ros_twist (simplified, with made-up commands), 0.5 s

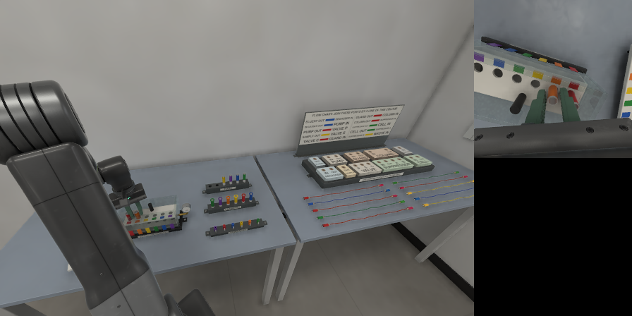R 517 -74 104, 0 0 -100, 13 99 0, 21. Base. Camera -102 -59 691, 62 -55 -56, -67 -74 0

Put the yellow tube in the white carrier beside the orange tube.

twist: {linear: {x: -0.003, y: -0.024, z: 0.085}, angular: {x: 0.00, y: 0.00, z: 0.00}}
gripper: {position: 0.021}
cmd_vel: {linear: {x: 0.000, y: 0.000}, angular: {z: 0.000}}
